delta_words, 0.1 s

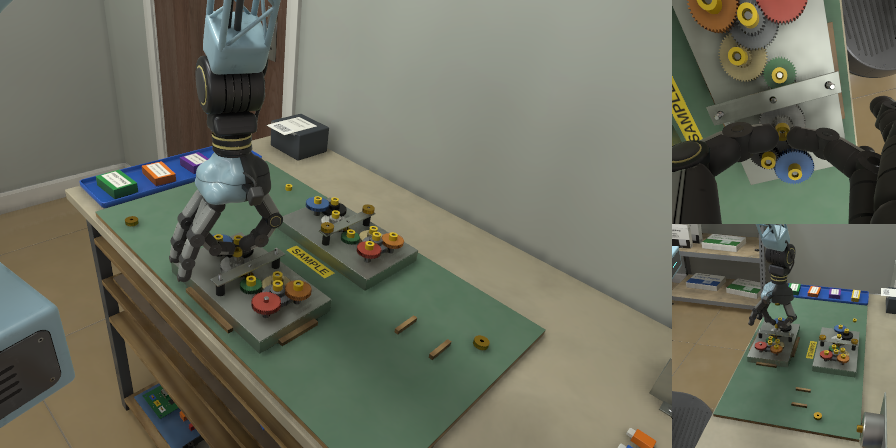R -117 514 697, 5 99 -10, -89 0 -45, 7, tips 0 -17 158, 30 95 176, 0 13 160, -30 95 176. Camera 596, 5 54 84, 99 -10 0

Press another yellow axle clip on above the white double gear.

R right 0 close 7t500506496i500500500m500491495r500500500
